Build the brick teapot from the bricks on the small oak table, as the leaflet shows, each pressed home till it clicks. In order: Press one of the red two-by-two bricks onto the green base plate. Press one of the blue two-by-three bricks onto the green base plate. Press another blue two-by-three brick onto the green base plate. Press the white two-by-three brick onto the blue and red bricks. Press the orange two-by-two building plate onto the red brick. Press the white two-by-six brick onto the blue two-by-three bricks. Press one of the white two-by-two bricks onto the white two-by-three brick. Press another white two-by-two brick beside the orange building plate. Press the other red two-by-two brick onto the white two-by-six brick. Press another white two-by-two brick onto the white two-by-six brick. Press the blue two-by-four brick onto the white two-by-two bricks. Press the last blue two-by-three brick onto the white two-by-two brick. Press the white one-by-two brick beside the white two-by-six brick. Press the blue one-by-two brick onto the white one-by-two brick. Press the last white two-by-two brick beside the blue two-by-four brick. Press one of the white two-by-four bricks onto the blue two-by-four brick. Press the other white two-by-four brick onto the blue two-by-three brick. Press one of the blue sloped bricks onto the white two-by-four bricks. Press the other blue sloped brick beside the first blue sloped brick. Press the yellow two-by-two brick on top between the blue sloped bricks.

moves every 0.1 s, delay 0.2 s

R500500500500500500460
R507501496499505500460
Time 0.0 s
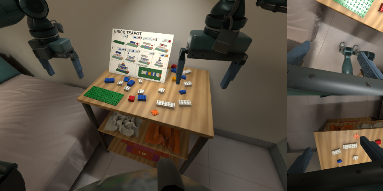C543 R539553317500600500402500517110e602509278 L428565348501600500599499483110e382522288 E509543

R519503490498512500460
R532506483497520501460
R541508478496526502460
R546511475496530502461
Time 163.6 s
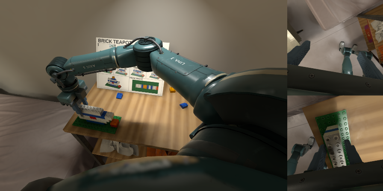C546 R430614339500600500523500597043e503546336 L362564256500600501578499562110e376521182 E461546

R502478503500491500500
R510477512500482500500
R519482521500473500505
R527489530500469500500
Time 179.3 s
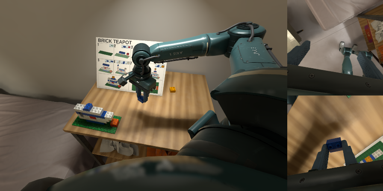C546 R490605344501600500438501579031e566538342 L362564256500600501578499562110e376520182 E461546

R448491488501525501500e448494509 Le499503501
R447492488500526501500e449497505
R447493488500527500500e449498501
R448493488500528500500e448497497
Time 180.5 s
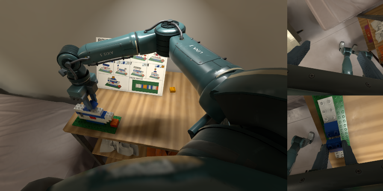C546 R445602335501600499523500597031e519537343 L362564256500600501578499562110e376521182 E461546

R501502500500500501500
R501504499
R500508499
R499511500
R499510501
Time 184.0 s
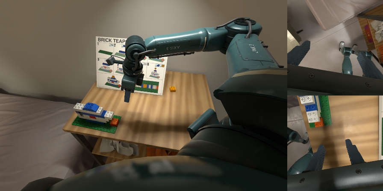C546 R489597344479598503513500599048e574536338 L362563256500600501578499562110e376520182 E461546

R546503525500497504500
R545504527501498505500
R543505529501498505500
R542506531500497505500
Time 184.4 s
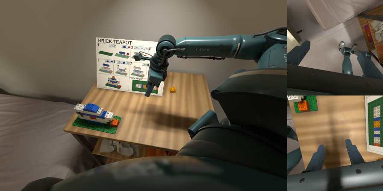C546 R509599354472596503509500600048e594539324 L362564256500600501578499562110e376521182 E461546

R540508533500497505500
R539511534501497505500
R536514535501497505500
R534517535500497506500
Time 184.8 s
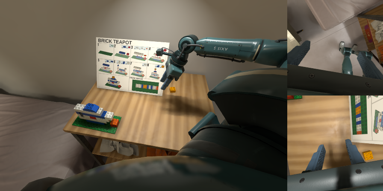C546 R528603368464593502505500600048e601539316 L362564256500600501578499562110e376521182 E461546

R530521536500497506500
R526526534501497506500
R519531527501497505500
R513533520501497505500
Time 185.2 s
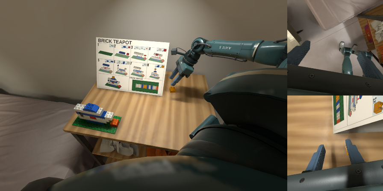C546 R541612383455589500501501600048e598540320 L362564256500600501578499562110e376521182 E461546

R506529511
R502522504500499502500
R500512500
R500504500
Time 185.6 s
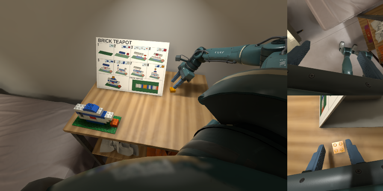C546 R545625389450587498497500600048e592543326 L362564256500600501578499562110e376521182 E461546

hold
hold
R501505501501500500500
R502511502e495500506
R501516501
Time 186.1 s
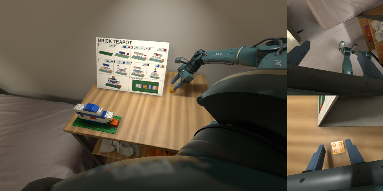C546 R545626389450587499498500600048e591543326 L362564256500600501578499562110e376521182 E461546

R499516502
R500513500
R500507500
hold
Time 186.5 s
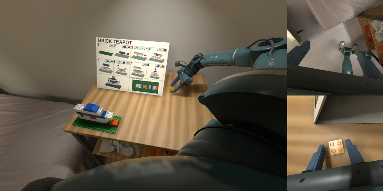C546 R545632390450587499497499600048e588544329 L362564256500600501578499562110e376521182 E461546

hold
R500500500500500500460
R500500500500500500460
R501500500500500500460
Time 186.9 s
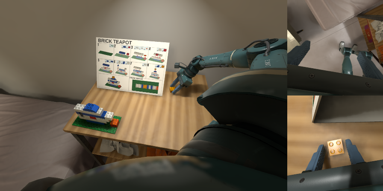C546 R545633390450587499497499600045e588545329 L362564256500600501578499562110e376521182 E461546

R500500500500500500465
R500500500
hold
hold
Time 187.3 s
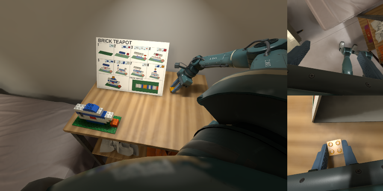C546 R546633390450587499497499600031e588545329 L362564256500600501578499562110e376521182 E461546

hold
R500487499
R498474496500501500500
R490468486500502500500
R481467474500503500500
R474471468500503500500
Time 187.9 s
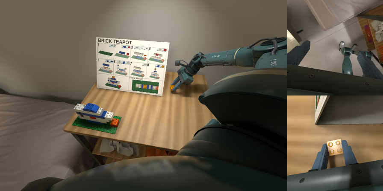C546 R545626388450587500499499600031e594542324 L362564256500600501578499562110e376521182 E461546

R469477465500503500500
R465481464499503501500
R463483465499503501500
R462485466499502500500
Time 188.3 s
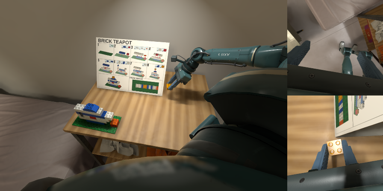C546 R532614374450587503504498600031e601539316 L362564256500600501578499562110e376521182 E461546

R460487468499502500500
R458488469499503500500
R457488471500503500500
R456489473500503501500
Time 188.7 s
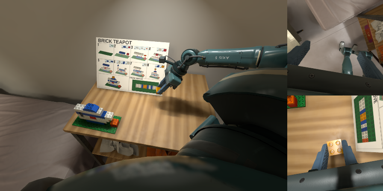C546 R515608360450587504507499600031e600539317 L362564256500600501578499562110e376521182 E461546

R455490474499503501500
R453490476499503500500e471500528
R453491479e465499530
R452491481500502500500e458498530
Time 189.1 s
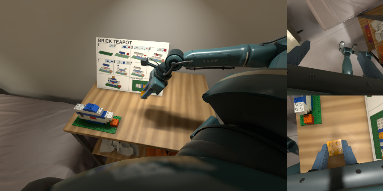C546 R495603348450586506512499599031e591540327 L362564256500600501578499562110e376520182 E461546

R451491483500503500500
R450491484500503500500
R450493487499503501500
R449493490499503501500
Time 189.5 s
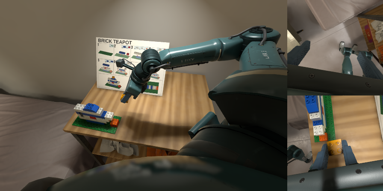C546 R470599339451587509515499599031e570539340 L362564256500600501578499562110e376521182 E461546

R449494492500504500500e445497513
R453495494e449496508
R460498497500503500500e458498504
R473504499500503501500
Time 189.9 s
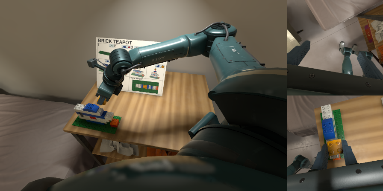C546 R450596336451587510520500598031e547539346 L362564256500600501578499562110e376521182 E461546

R487509500
R496508500
hold
R500500500
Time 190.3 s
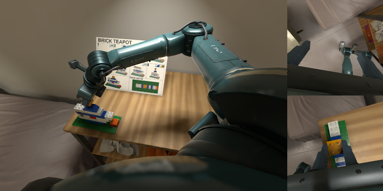C546 R440598336451586512523499597031e539540346 L362564256500600501578499562110e376520182 E461546

hold
hold
R501504500
R501508500
R501508501
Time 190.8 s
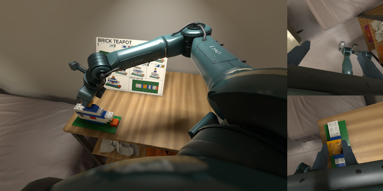C546 R440599336451586512523499597031e539540346 L362564256500600501578499562110e376520182 E461546

R500506501
R500504500
R500504499
R501506500499500499500
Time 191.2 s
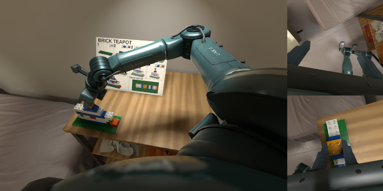C546 R440602336451586512523499597031e539542346 L362564256500600501578499562110e376520182 E461546

R501510500499500498500
R502513500
R503515500499500497500
hold
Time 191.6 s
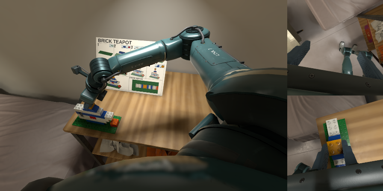C546 R440603336451586512522500597031e539542346 L362564256500600501578499562110e376521182 E461546

R503515500
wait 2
R502508500499500498500
R501503500500500499512
R500501500
hold
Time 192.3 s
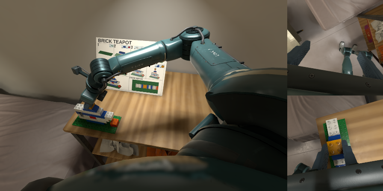C546 R440603336451586512522499597031e539542346 L362564256500600501578499562110e376521182 E461546

hold
R500498500
R501489500
R503478498
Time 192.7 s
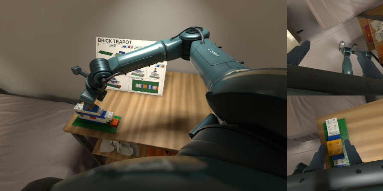C546 R440603336452587512522499597043e539542346 L362564256500600501578499562110e376520182 E461546

R512471492e512484501
R523470484500500500527e521483500 Le500498501
R532476479e526486498
R537484476
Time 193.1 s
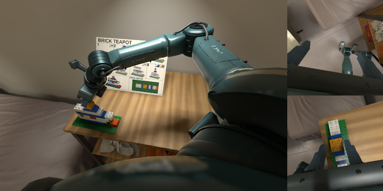C546 R446592332451587512523499597049e544537346 L362564256500600501578499562110e376520182 E461546

R535491476
R531495479
R524497484
R516498489
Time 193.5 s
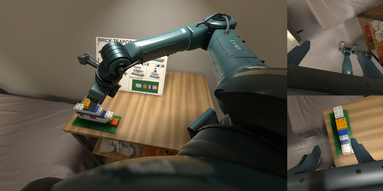C546 R459586323451587512523499597070e556534344 L362564256500600501578499562110e376520182 E461546

R508499494
R503500498
hold
hold
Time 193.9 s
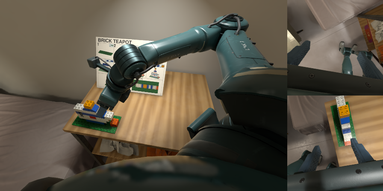C546 R465585319451587512523499597070e560534344 L362564256500600501578499562110e376520182 E461546

hold
hold
hold
hold
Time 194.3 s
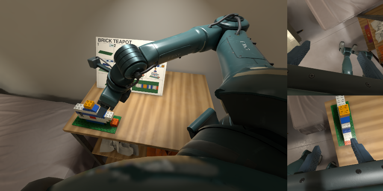C546 R465585319452587512523500597070e560534344 L362564256500600501578499562110e376520182 E461546

hold
hold
hold
hold
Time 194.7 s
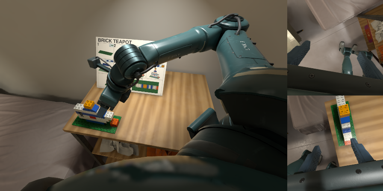C546 R465585319452587512523500597070e560534344 L362564256500600501578499562110e376520182 E461546

done
